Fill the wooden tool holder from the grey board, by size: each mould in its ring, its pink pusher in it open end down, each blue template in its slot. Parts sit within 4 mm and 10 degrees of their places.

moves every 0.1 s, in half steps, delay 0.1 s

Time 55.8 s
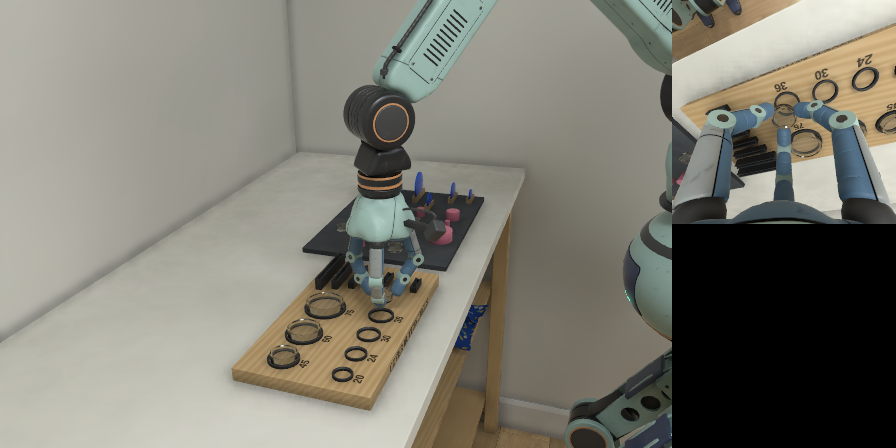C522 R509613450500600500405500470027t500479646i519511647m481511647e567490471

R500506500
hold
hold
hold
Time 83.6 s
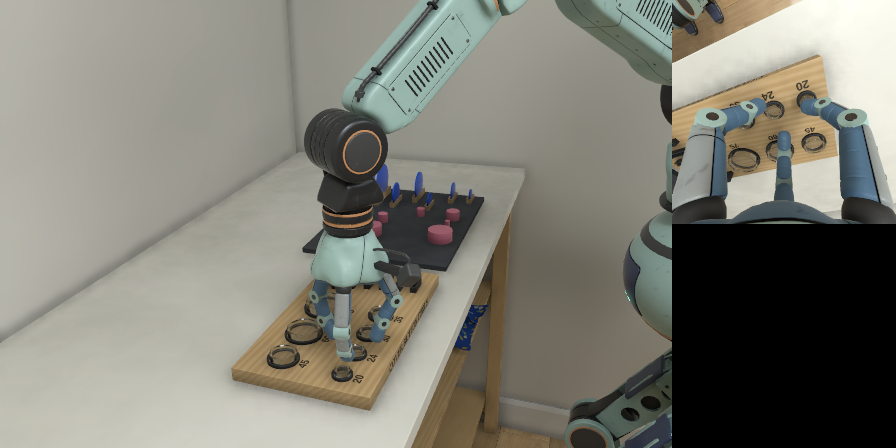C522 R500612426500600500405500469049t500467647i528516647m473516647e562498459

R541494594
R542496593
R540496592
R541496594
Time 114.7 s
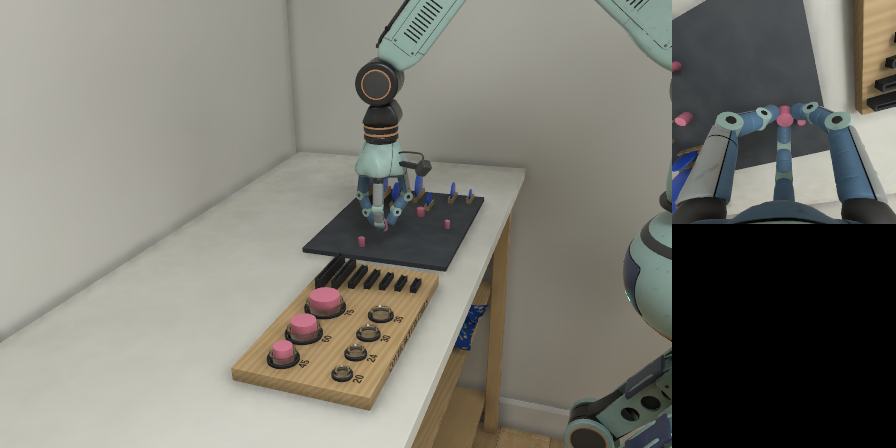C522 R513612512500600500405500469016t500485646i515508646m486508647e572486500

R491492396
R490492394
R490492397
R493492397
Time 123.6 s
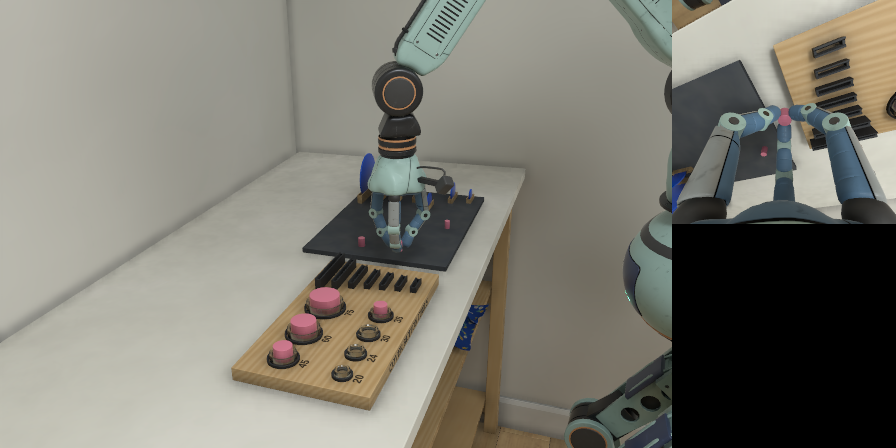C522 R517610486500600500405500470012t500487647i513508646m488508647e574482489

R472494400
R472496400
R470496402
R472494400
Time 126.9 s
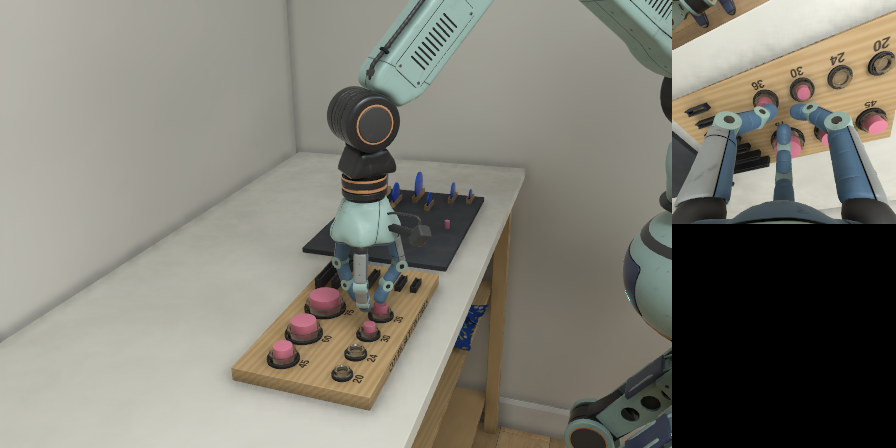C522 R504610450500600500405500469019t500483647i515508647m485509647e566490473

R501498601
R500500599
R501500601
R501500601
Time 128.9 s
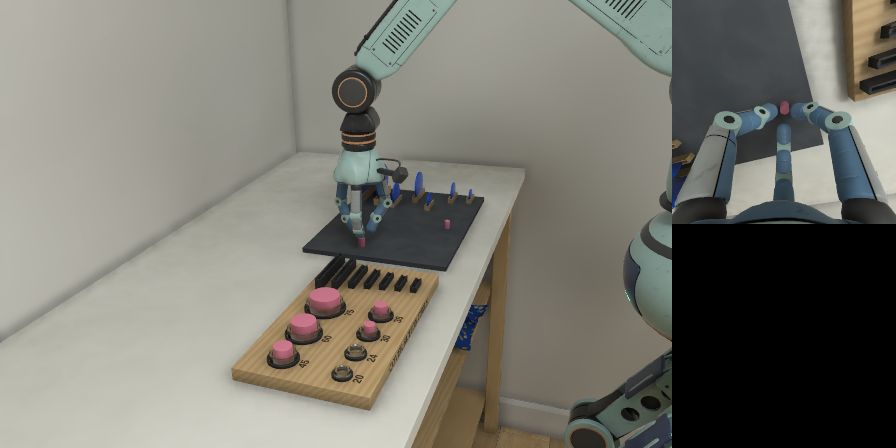C522 R504616518500600500405500469019t500483647i515508647m485509646e565493504

R500524500
R500518500
R500508500500502500500
hold
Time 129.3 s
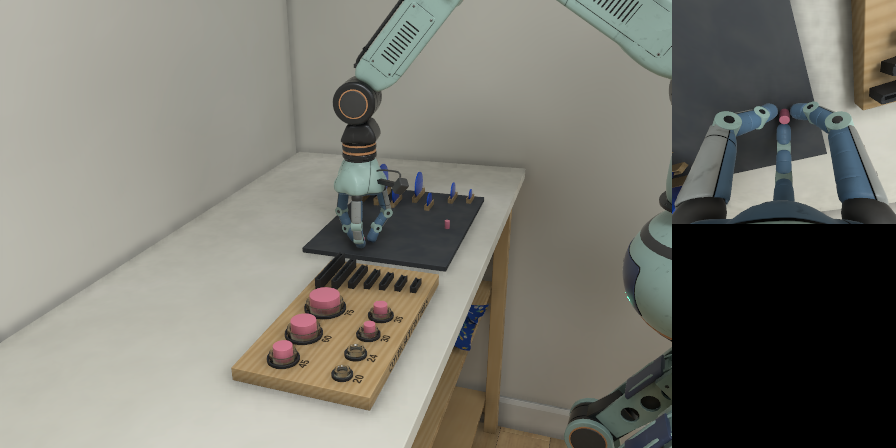C522 R504620518500600500405500470019t500483647i515508647m485509646e564495504

R500500500500500500500
Rt500506499i495498500m504498500
hold
Rt500506500i495498500m504498500
Rt500505500i495497500m505498500
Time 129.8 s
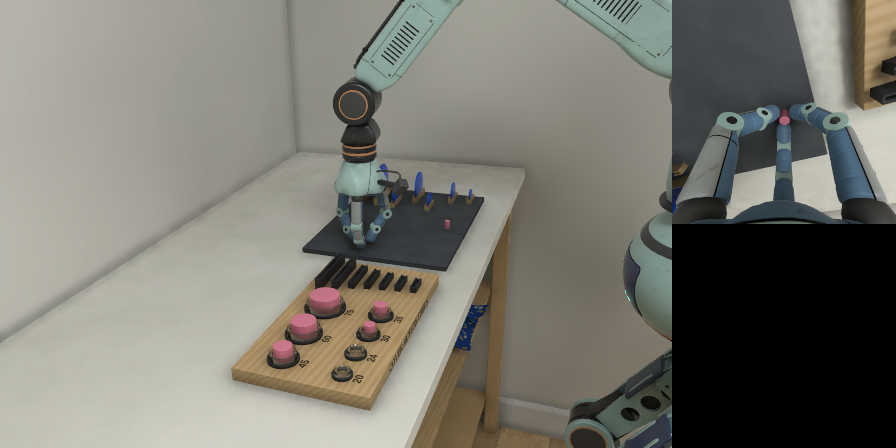C522 R504620518500600500405500470011t500488646i512507647m487507647e564495504

Rt500501499i498499499m502499499
Rt500502498i495497497m505497497
R500500500
R500490500m504498498
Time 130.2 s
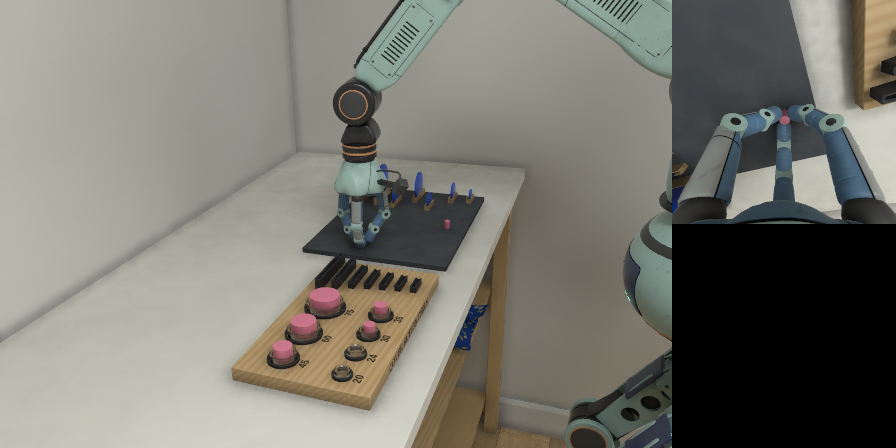C522 R504620518500600500405500470009t500488646i511506647m488506647e564495504

R500476494i496498498
R498468475
R496466452
R495472428
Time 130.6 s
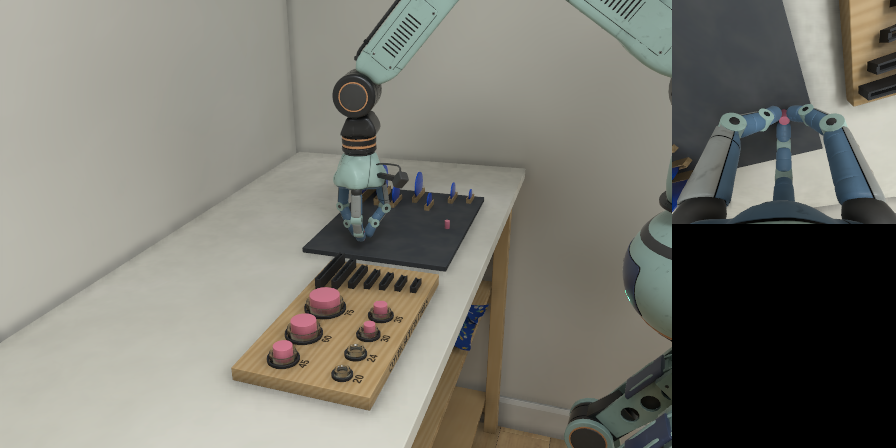C522 R504615514500600500405500470009t500488646i511506647m488506647e566491501

R495480410
R494486398
R493490397
R494494398
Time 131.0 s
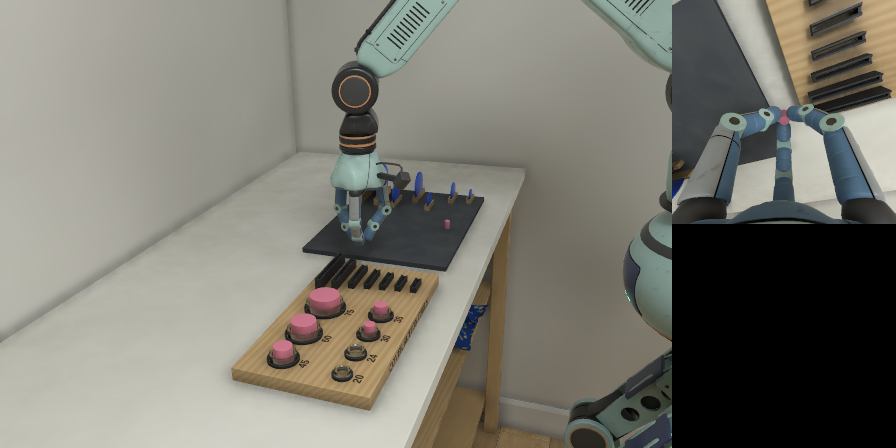C522 R503610494500600500405500470009t500488646i511506647m488506647e567489491

R494494398
R494494398
R494494398
R493494400
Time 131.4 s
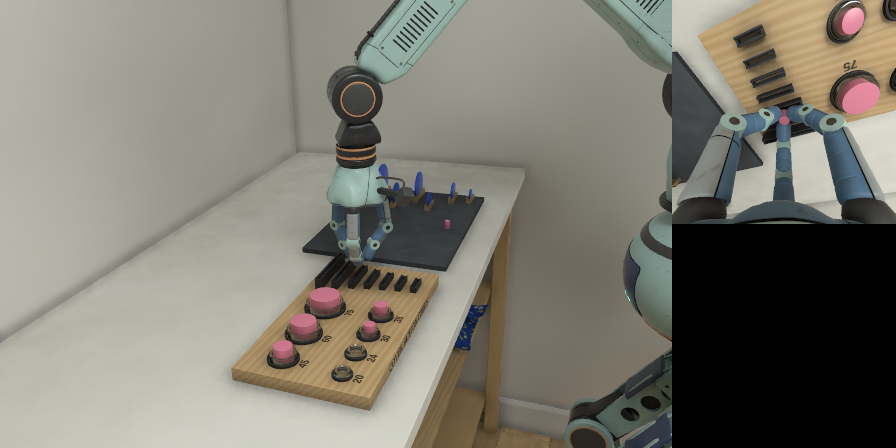C522 R502609472500600500405500470009t500488646i511506647m488506647e566489480

R491494399
R493494400
R494496398
R494498398
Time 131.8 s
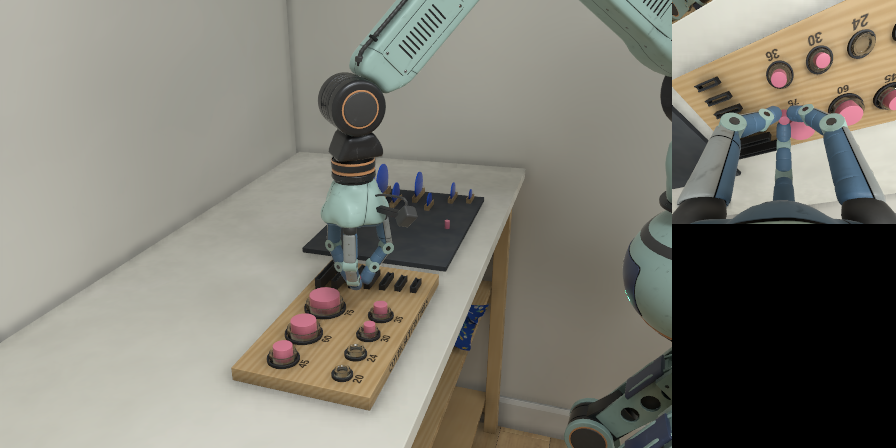C522 R501608449501600500405501470009t500488646i511506647m488506647e565492470

R494500401
R494506414499498502500
R496514431
R497520461
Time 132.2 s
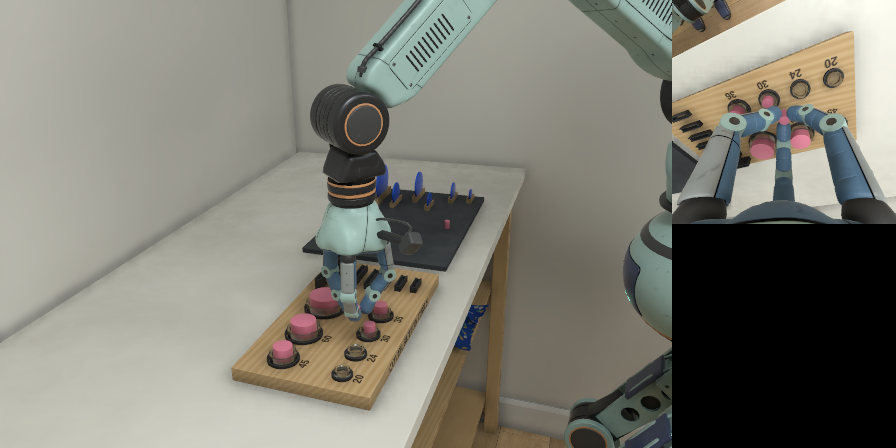C522 R500608429500600500405500469009t500488646i511506647m488506647e563497460

R499522486
R500514497
R500506500
hold
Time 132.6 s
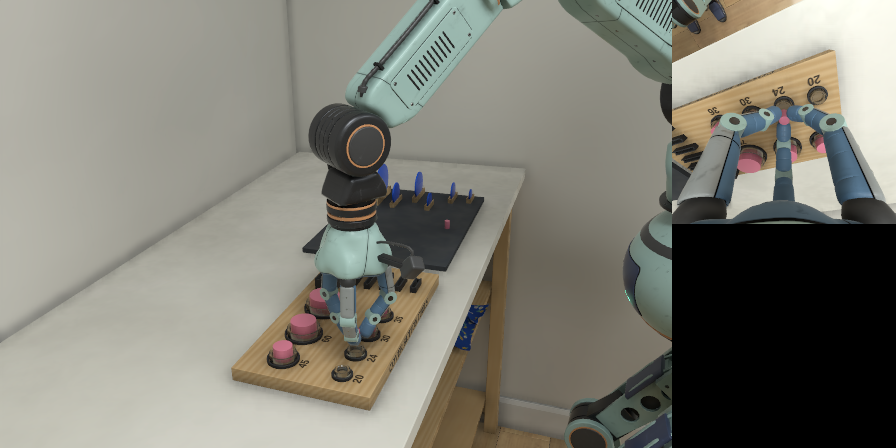C522 R499612425500600500405500469009t500488646i511506647m488506647e562499458

hold
hold
R499506502
R499512502
R500514500
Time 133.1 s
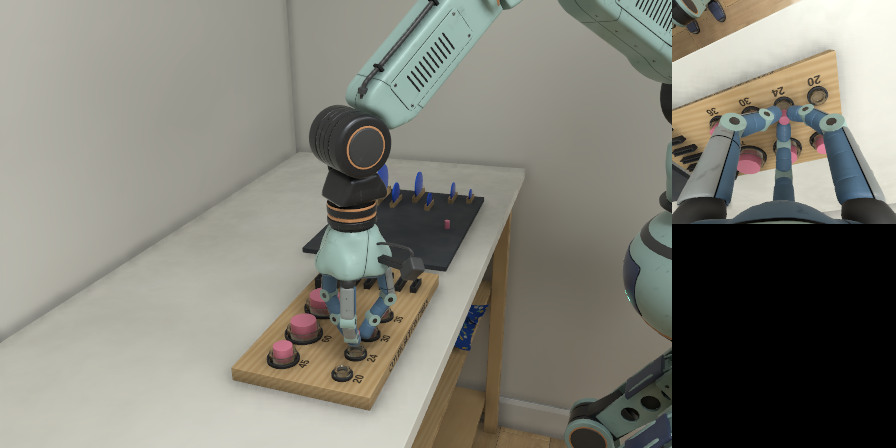C522 R499613425500600500405500469009t500488646i511506647m488506647e561500458

R500514500
R500510500
R500506500i498498499m502498499
Rt500501500i499499500m501499500
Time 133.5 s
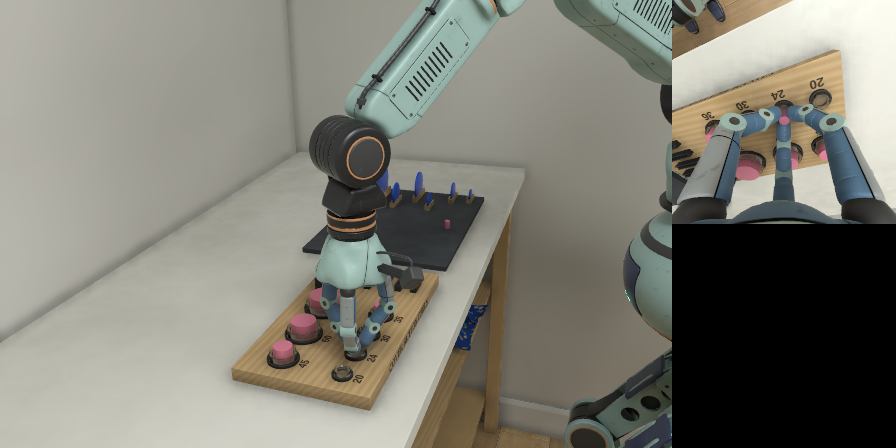C522 R499615425500600500405500469009t500488646i511506647m488506647e561501458

Rt500499500i501501500m499501500
R500502500t500497500i502502500m498502500
hold
Rm498501500
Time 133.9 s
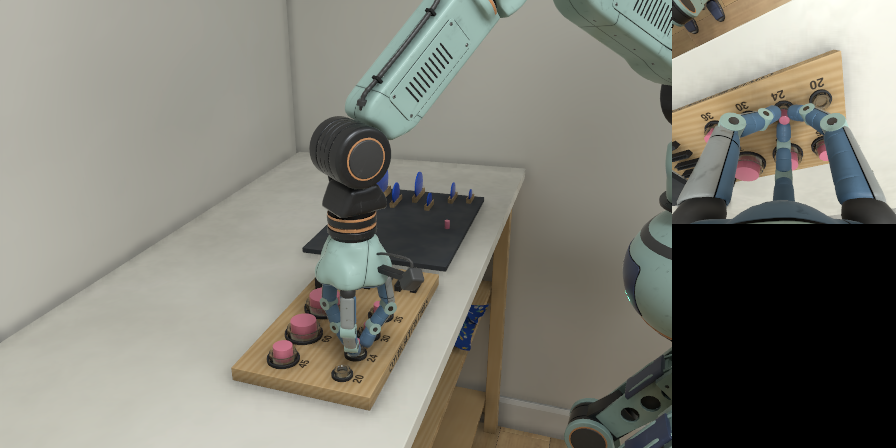C522 R499616425500600500405500469012t500486646i513507647m488507646e561501458

R500498500
R500488500
R502478504
R511476525m501500500
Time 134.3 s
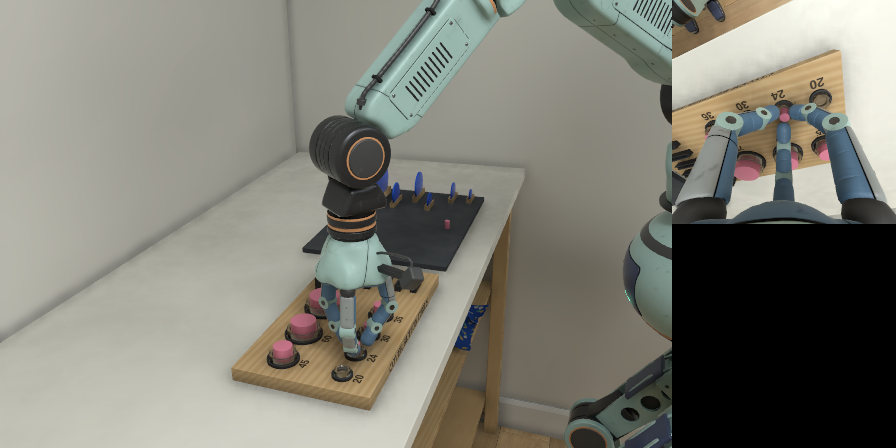C522 R499614425500600500405500469015t500485646i513508647m486508646e562500459

R523478551t500499500
R532484571
R539490590
R541496594
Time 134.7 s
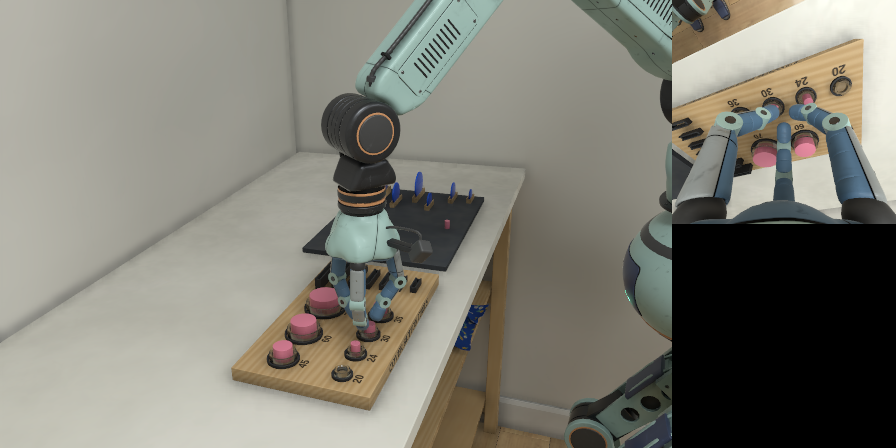C522 R505610438500600499405499469015t500484646i513508647m487508646e566491467

R542498596
R541500594
R542500596
R542498593
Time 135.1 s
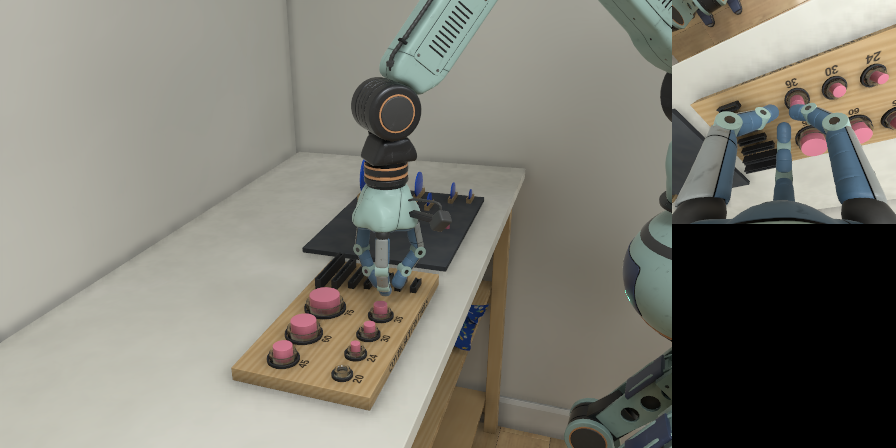C522 R514610459499600499405499469015t500484646i513508647m487508646e572483478

R541498594
R541500594501502498500
R542500596
R541498594
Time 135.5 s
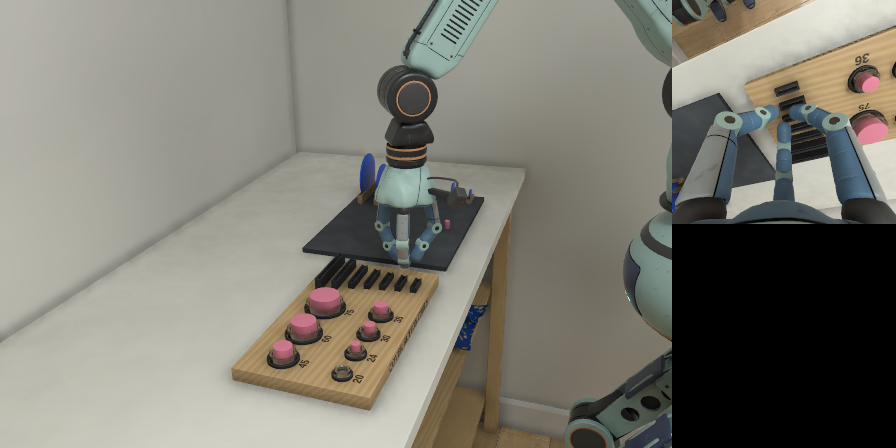C522 R523610480500600499405500470015t500484646i513508647m487508646e577479488

R541498594
R541500594
R542500593
R540498592
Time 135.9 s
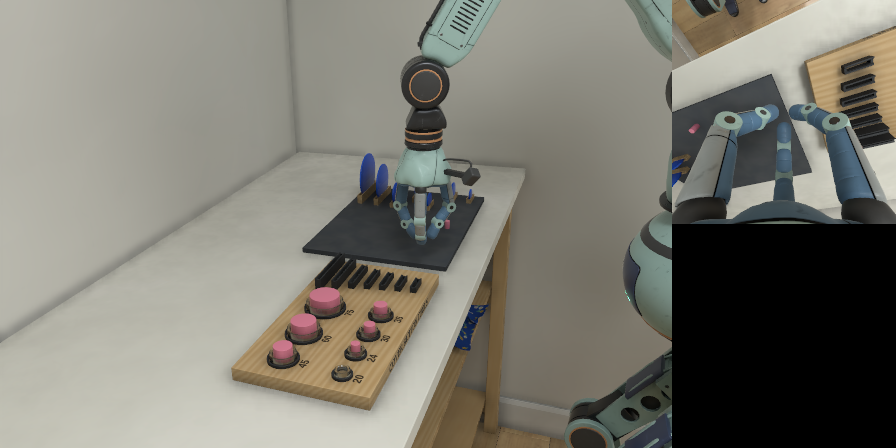C522 R532609501500600499405500470015t500484646i513508647m487508646e583476496

R542500596
R541502594
R539502593
R537506583
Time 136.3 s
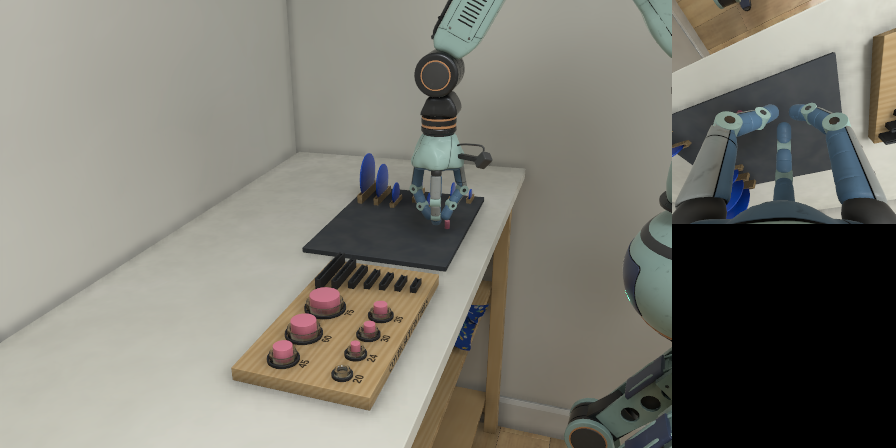C522 R540609522500600499405499470015t500484646i513508647m487508646e587475505

R530512567501500498500
R517518538
R507520516
R500512503
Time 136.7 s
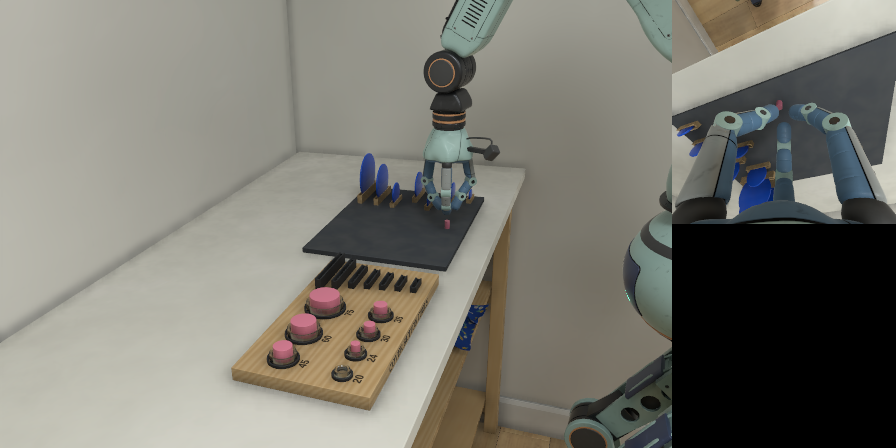C522 R546612534500600499405500470015t500484646i513508647m487508646e586477510

R500506500
hold
R500500500
hold
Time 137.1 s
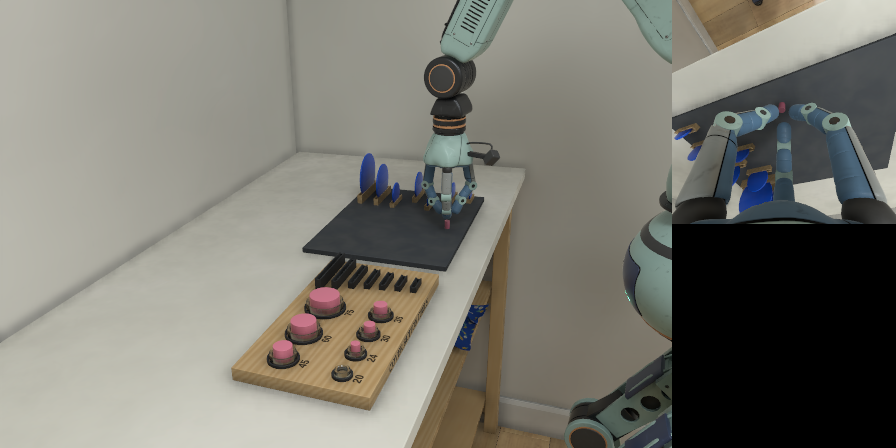C522 R546614534500600500405500470015t500484646i513508647m487508646e585478510

hold
R502510504
R503520505
R502526504
R502524501
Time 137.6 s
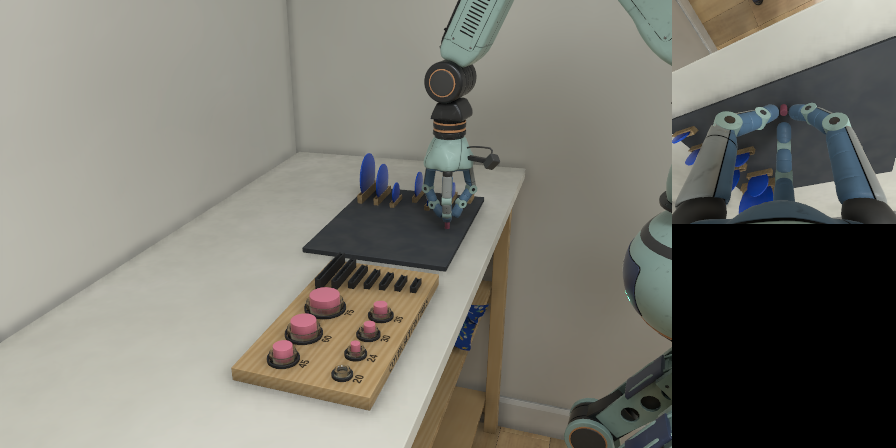C522 R546617535500600500405500470015t500484646i513508647m487508646e583480512

R502516501
R500510500
hold
R500502500500498500500
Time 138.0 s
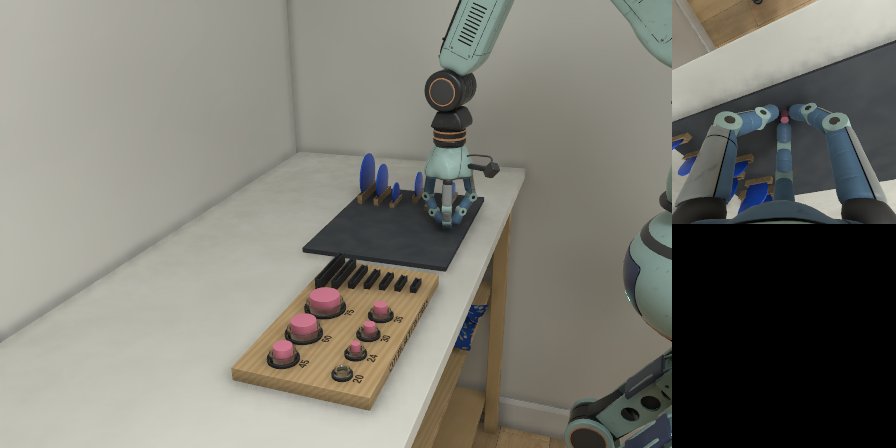C522 R546620535500600500405500470015t500484646i513508647m487508646e582481513

Rt500505500i495497499m504498500
hold
Rt500505500i495497500m504498500
Rt500505500i496498500m504497500
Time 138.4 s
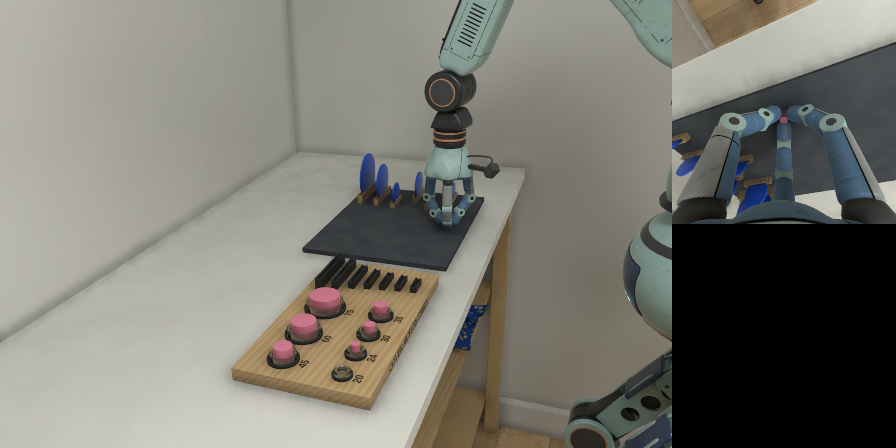C522 R546620535500600500405500469008t500488647i510506647m489506647e582481513

Rt500502499i497498498m503498498
Rt500503498i496497497m504497497
R500498500
R500488500i497498498m504498498
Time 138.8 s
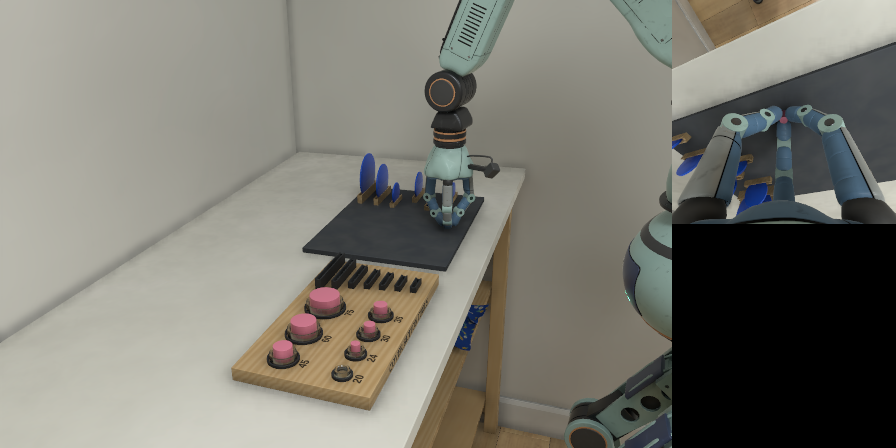C522 R546620535500600500405500469006t500489647i509505646m490505646e582481513

R498478496
R488474474
R477476449
R467482425
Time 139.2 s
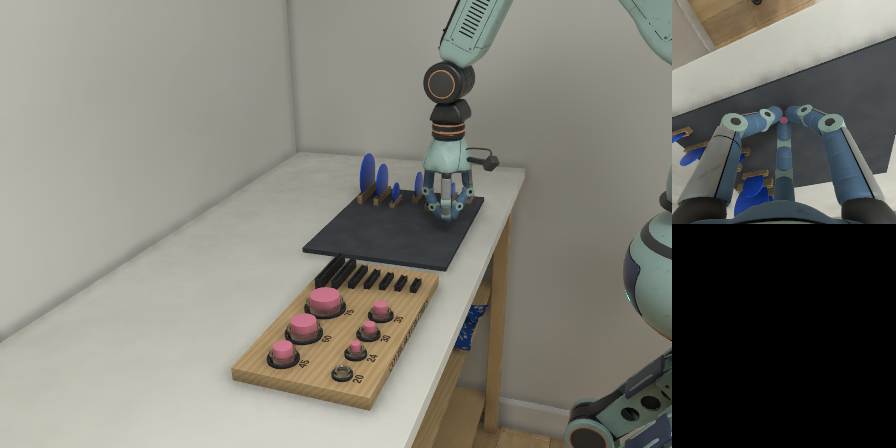C522 R544615530500600500405500469006t500489646i509505646m490506646e584478509

R461486410
R459490406
R459494406
R456494403
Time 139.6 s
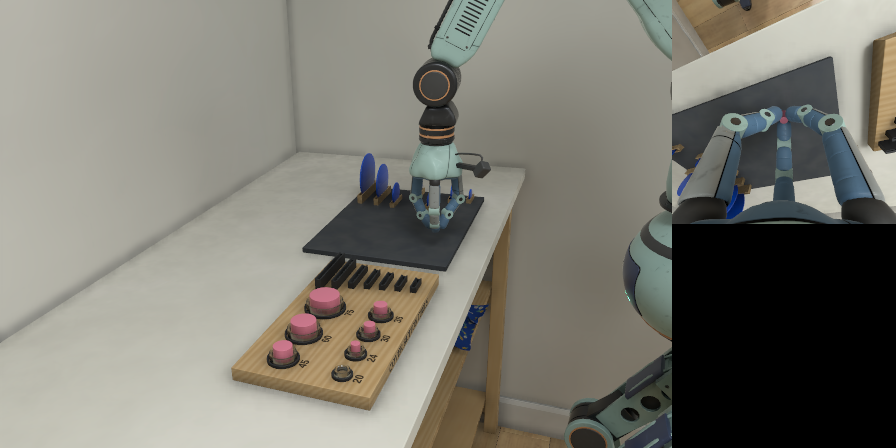C522 R535612509501600500405501469006t500489646i509505646m490506646e582477499

R458494404
R459496403
R456494403
R458494407
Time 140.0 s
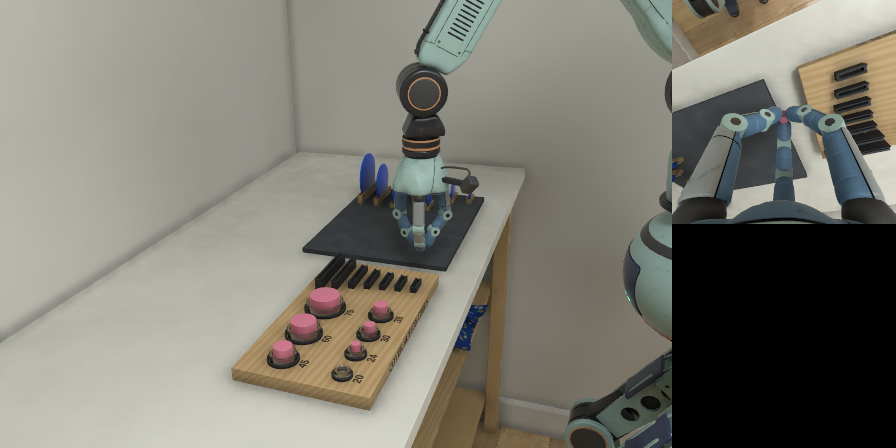C522 R526611488501600500405501469006t500489646i509505646m490506646e578479489

R458496404
R459496403
R458494401
R458494407
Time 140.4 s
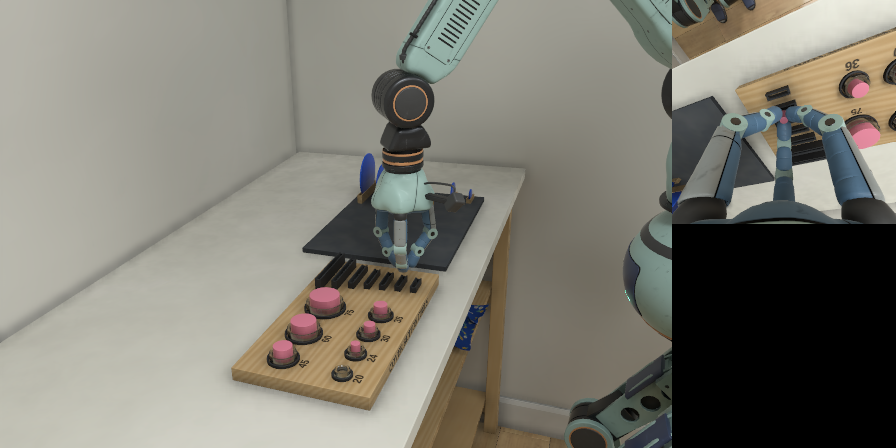C522 R517610466501600500405501469006t500489646i509505646m490506646e573482480

R458494407
R459494406
R458496404
R458496404i496499498
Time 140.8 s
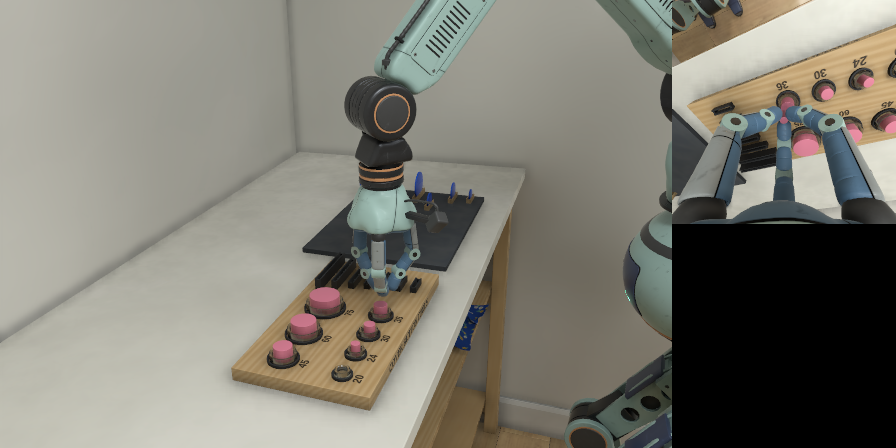C522 R508608445501600500405501469006t500489646i509505646m490506646e568488470

R458496404
R458496404
R458500407
R463506419
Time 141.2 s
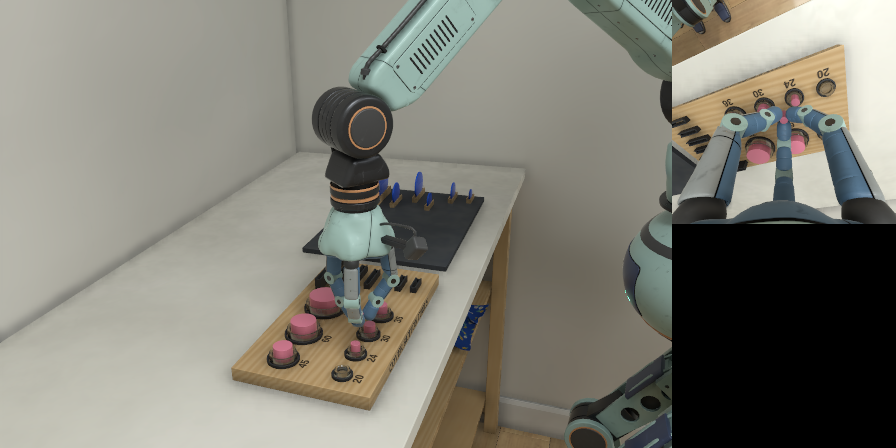C522 R499608424501600500405501469006t500489646i509506646m490506646e563498458

R472512434
R484518460
R494522485
R500516497
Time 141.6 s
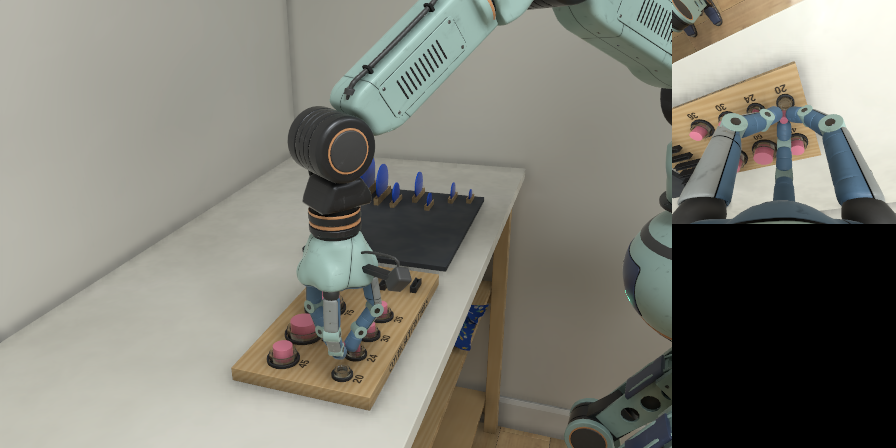C522 R495611414501600500405501469006t500489646i509506646m490506646e560506452

hold
hold
R499500502
hold
hold
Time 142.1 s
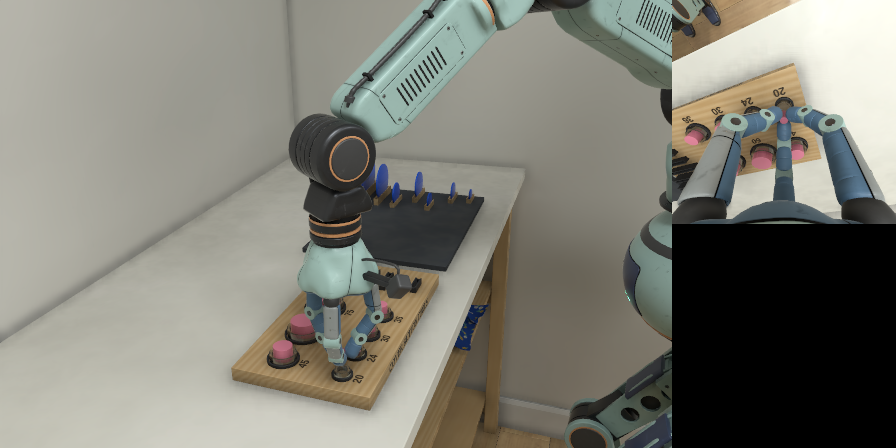C522 R495612414501600500405500469006t500489646i509506646m490506646e559506452

R498506499
R498512499
R500516500
R500514500i497497498
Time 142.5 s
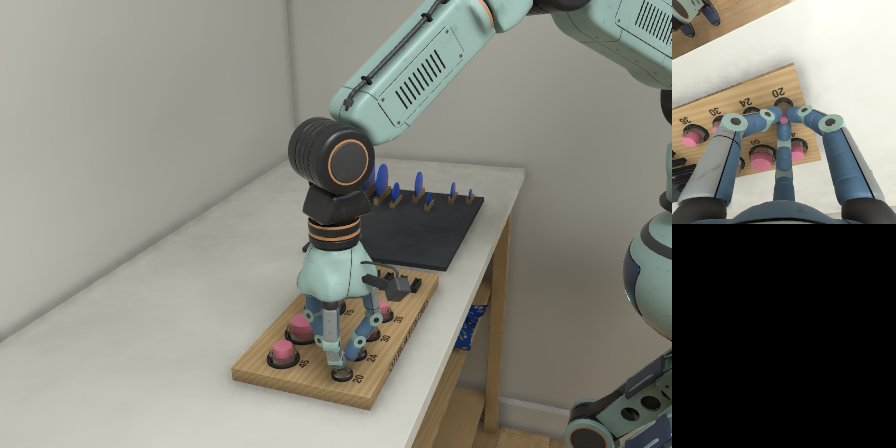C522 R494614414501600500405500469006t500489646i509506646m490506646e559508452

R500510500
R500506500t500502499i497498499m503499499
Rt500501500i499500500m501500500
Rt500499500i501501500m499500500
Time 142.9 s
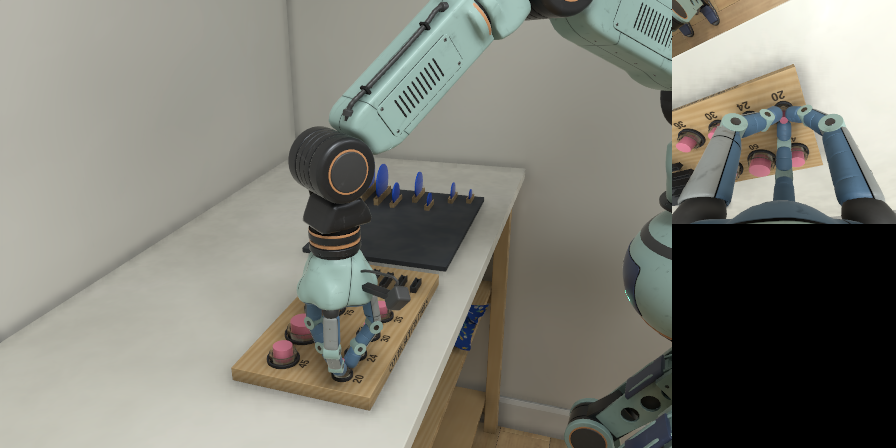C522 R494616414501600500405500469006t500489646i509505646m490506647e558508452

R500502500t500497500i502502500m498501500
hold
hold
R500498500
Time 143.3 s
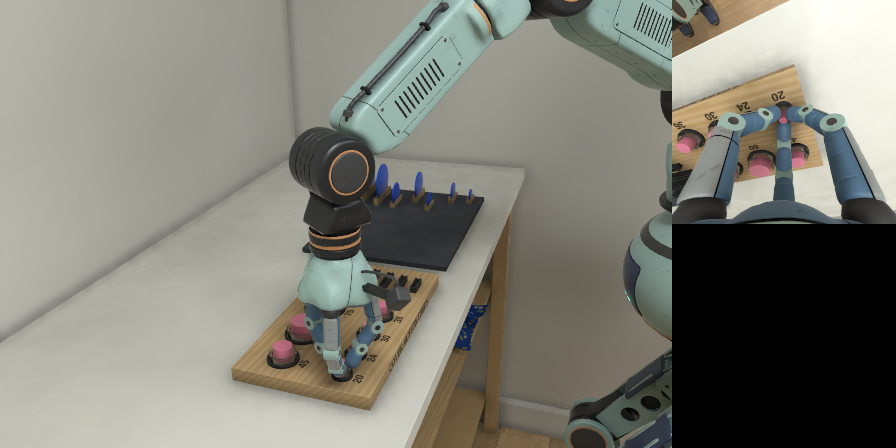C522 R494616414501600500405500469011t500486647i510506646m488507647e558508452

R500488500i502501501
R502478504500502500500t500498500i503502501m498501500
R512476526500506500500i503501500
R524478552500508500500
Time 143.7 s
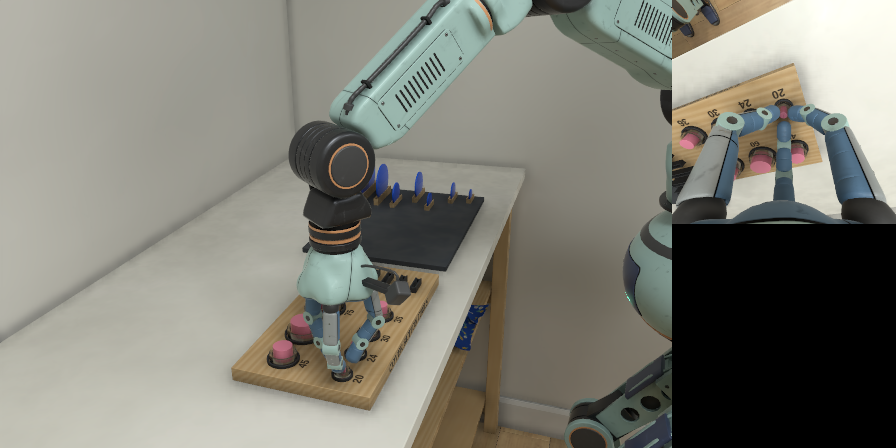C522 R495613415500600500405500470014t500485647i513508647m487507647e560505454

R533484575500510500500
R540490592500512500500
R544496600500512500500
R545498598501512498500
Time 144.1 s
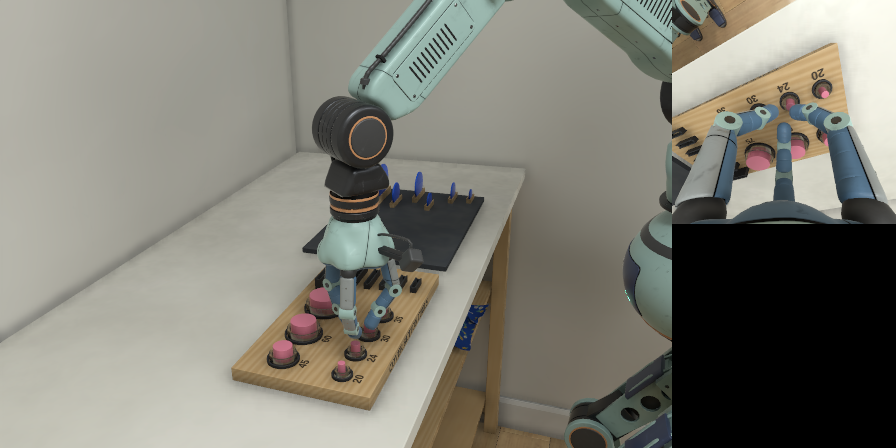C522 R503610433500600499402500478016t500484647i514508646m486508647e565492465

R544498597501512498500
R544498597501512498500
R545498598501512498500
R547498600501512498500
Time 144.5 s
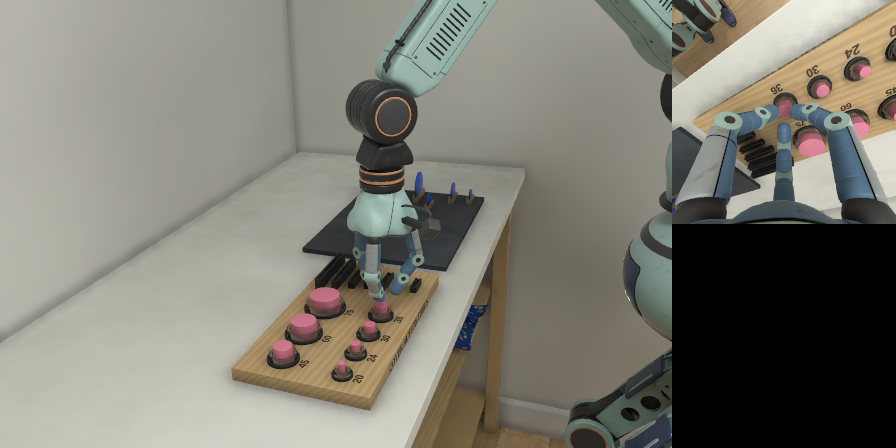C522 R512610455500600499401500487016t500484647i514508646m486508647e571484476

R545500598501512498500
R544500597500512500500
R542498599502512501500
R544498597503512500500
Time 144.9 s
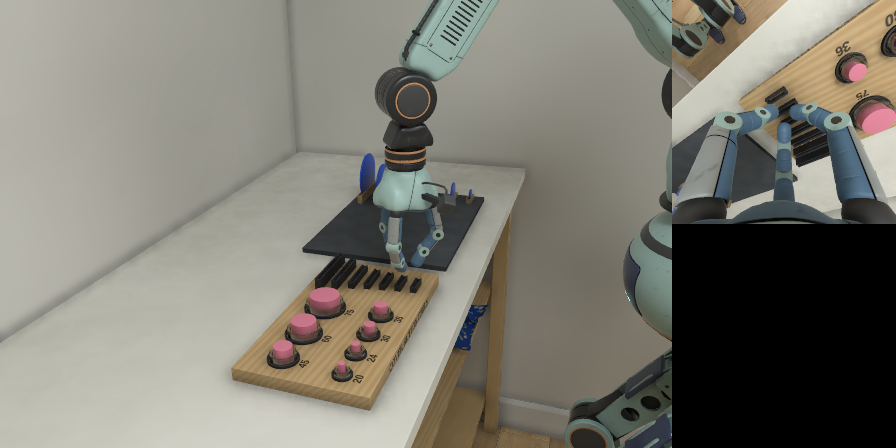C522 R522609477500600499400500497016t500484647i514508646m486508647e577478486

R544498597501512498500
R544500600501512498500
R544500597501512498500
R544498597501512498500
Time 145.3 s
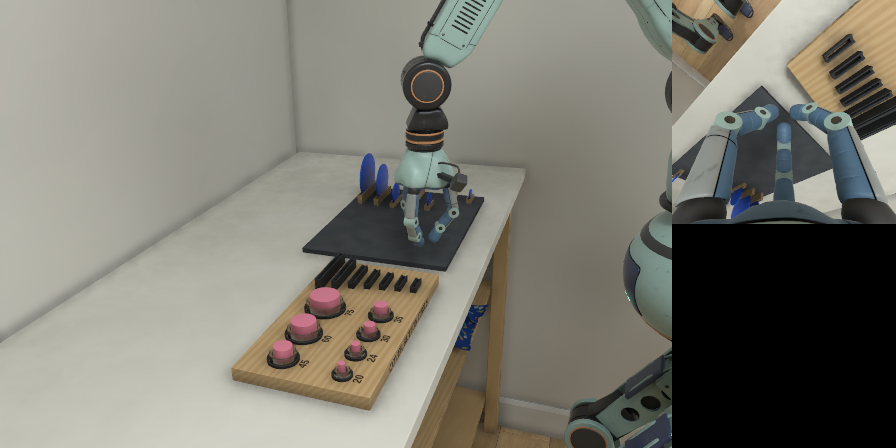C522 R532609499500600499400500506016t500484647i514508646m486508647e583475495

R545498598501512498500
R545500598501512498500
R545500598503512500500
R544498597503512500500
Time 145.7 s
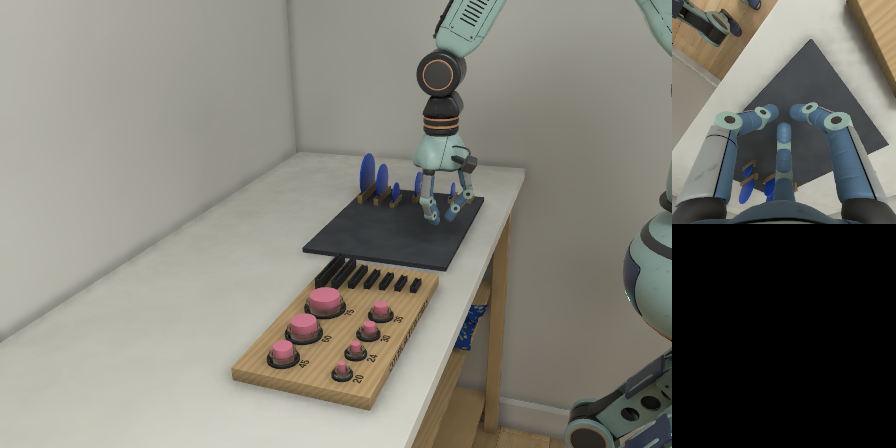C522 R542609521500600499401500515016t500484647i514508646m486508647e588474504

R542498599501512498500
R542498599500512500500
R544500600500512500500
R547500600503512500500
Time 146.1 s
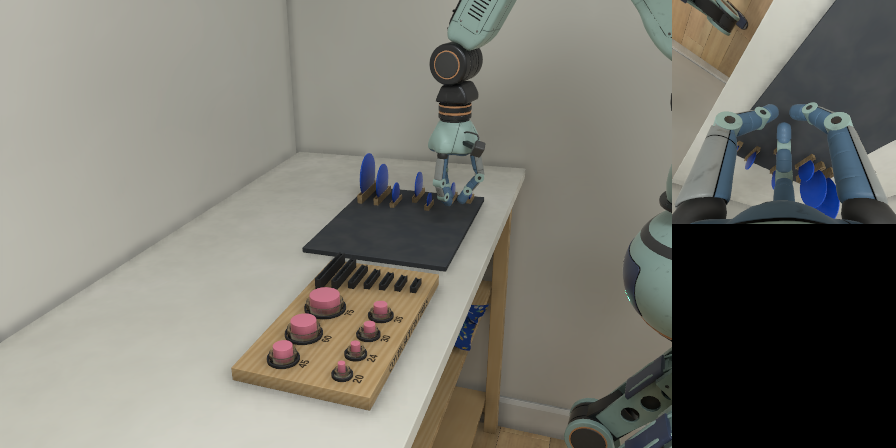C522 R551609542500600499403500524016t500484647i514508646m486508647e591475513

R545500598503512500500
R542502596501512498500
R537506586501512498500
R532512571501510498500
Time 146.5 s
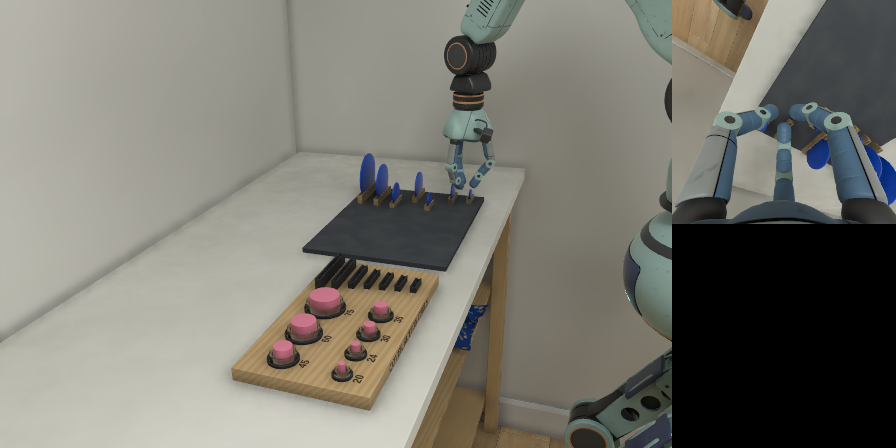C522 R561609564500600499406500533016t500484647i514508646m486508647e594478523

R519518542501508498500
R509520518503506500500
R503514503
hold
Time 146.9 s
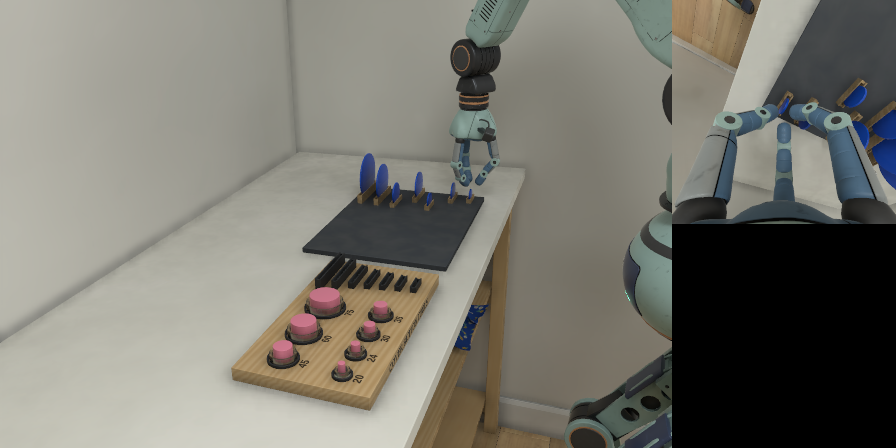C522 R564613572500600500407500538016t500484647i514508646m486508647e594481528

R500500500500500500500
hold
hold
hold
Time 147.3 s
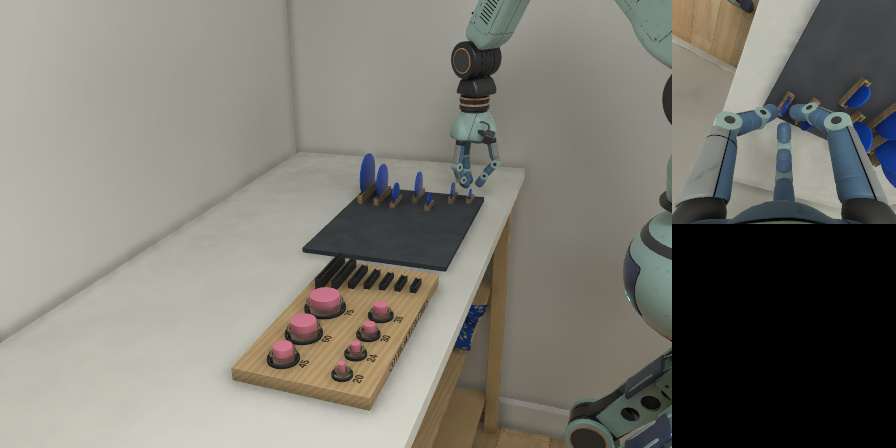C522 R564613572500600500408500538016t500484647i514508646m486508647e593481528

R497510500
R496520502
R496524502
R499522502
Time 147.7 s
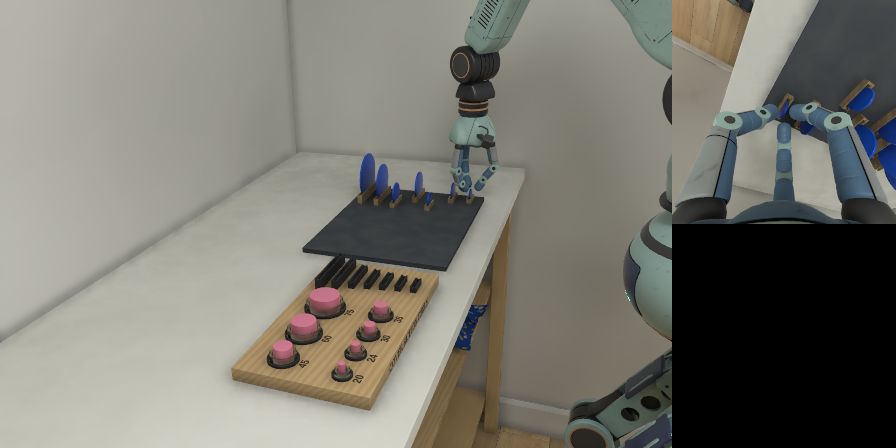C522 R564616572500600500408500538016t500484647i514508646m486508647e592483530

R500514500
R500508500
hold
hold
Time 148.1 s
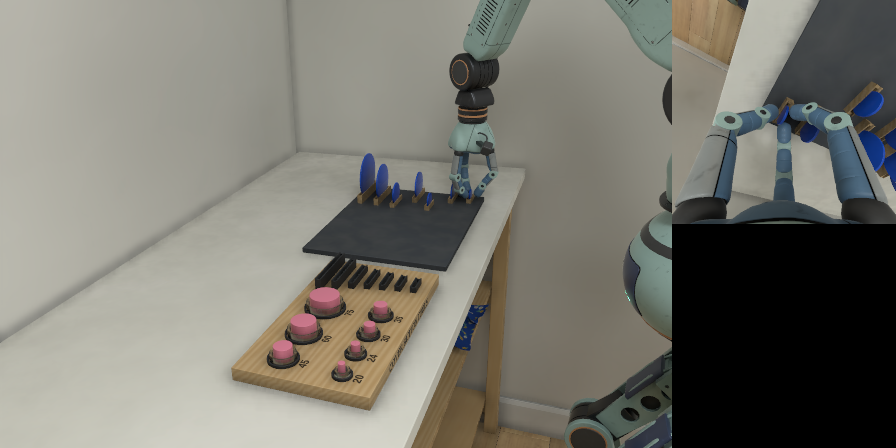C522 R564619572500600500408500538016t500484647i514508646m486508647e591485531

Rt500505500i496498500m505497500
hold
Rt500505500
R500500500t500505500i501500500m506496499
Rt500505500m506496499
